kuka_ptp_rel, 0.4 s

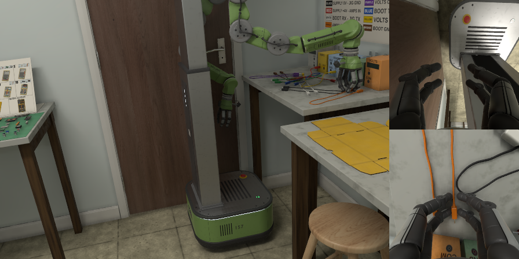R joints 19 -1 54 48 135 127 11, 515 -350 865, 0 0 -100, -26 97 0, 7, tips 18 -10 147, 18 13 147, -18 13 147, -18 -13 147. L joints -9 -45 10 89 159 80 -105, 56 192 600, -25 0 -97, 0 -100 0, 50, tips 18 33 146, 18 -33 146, -18 -33 146, -18 33 146. Torso joints 744. Base. Camera -407 -1714 1305, 14 93 -35, 98 -19 -10

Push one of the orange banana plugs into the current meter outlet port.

R: PTP_REL {A1 0.09, A2 -0.31, A3 -0.06, A4 0.42, A5 0.28, A6 -0.35, A7 0.16}
R: GRIP(0.0)
R: SET_thumb({thumb_x 0.0, thumb_y 5.9, thumb_z 0.1})
R: SET_index({index_x 0.0, index_y -5.4, index_z 0.1})
R: SET_middle({middle_x 0.0, middle_y 3.7, middle_z -0.7})
R: SET_ring({ring_x 0.0, ring_y -3.8, ring_z -0.6})
L: GRIP(50.4)
